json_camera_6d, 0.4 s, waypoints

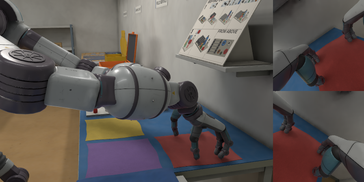R 248 214 868, 2 97 25, 98 -7 20, 60, tips 21 18 153, 30 98 155, 6 99 154. L 206 167 1055, 2 97 25, -98 7 -18, 60, tips 21 -18 153, 30 -98 154, 6 -99 154. Base. Camera 455, -2 -97 -25
{"right": {"position": [0.248, 0.214, 0.868], "rotation": [-0.210, -0.244, 0.947, 0.977, -0.075, 0.197], "gripper": 0.060, "thumb": [0.021, 0.018, 0.153], "index": [0.030, 0.098, 0.155], "middle": [0.006, 0.099, 0.154]}, "left": {"position": [0.206, 0.167, 1.055], "rotation": [0.195, 0.240, -0.951, -0.981, 0.070, -0.184], "gripper": 0.060, "thumb": [0.021, -0.018, 0.153], "index": [0.030, -0.098, 0.154], "middle": [0.006, -0.099, 0.154]}, "base": [0.000, 0.000, 0.000]}

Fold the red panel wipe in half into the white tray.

{"right": {"position": [0.248, 0.224, 0.871], "rotation": [-0.211, -0.249, 0.945, 0.977, -0.067, 0.200], "gripper": 0.060, "thumb": [0.021, 0.017, 0.153], "index": [0.030, 0.098, 0.155], "middle": [0.006, 0.099, 0.154]}, "left": {"position": [0.207, 0.177, 1.058], "rotation": [0.194, 0.237, -0.952, -0.981, 0.065, -0.184], "gripper": 0.060, "thumb": [0.021, -0.017, 0.153], "index": [0.030, -0.098, 0.154], "middle": [0.006, -0.099, 0.154]}, "base": [0.001, 0.000, 0.000]}
